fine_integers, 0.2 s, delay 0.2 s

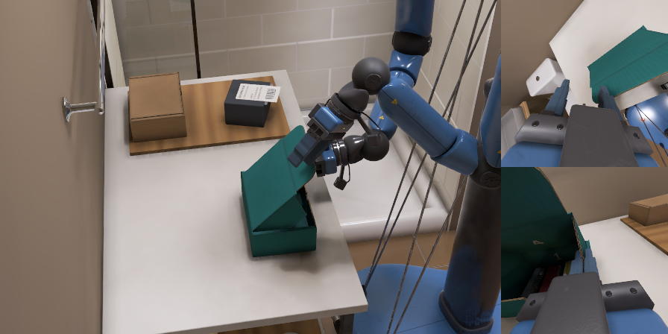R 435 -100 944, 98 -17 -12, -17 -98 -2, 6. L 453 75 1102, 64 0 -77, -65 -53 -54, 56. Base. Camera 867 1162 2057, -20 -74 -64, -96 29 -3
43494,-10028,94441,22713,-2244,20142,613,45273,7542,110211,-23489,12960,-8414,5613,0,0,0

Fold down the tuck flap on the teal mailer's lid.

43518,-10022,94449,22687,-2262,20160,6,45836,5289,110831,-19249,19183,-6370,5613,-14,3,1
